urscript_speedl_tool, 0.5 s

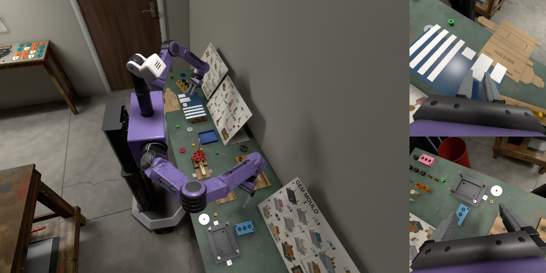R 188 966 405, -33 83 -45, -80 0 60, 94. L -69 1057 1282, -46 79 -41, -66 1 75, 24. Base. Camera 1171, 3 78 63, 100 -4 0

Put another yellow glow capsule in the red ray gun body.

speedl(in_tool([0.000, 0.000, 0.000, 0.00, 0.00, 0.00]), a=5) # right
rq_move(0) # right
speedl(in_tool([-0.121, 0.203, -0.031, -0.03, 0.00, 0.04]), a=5) # left
rq_move(189) # left
set_base([0.000, 0.000, 0.000])
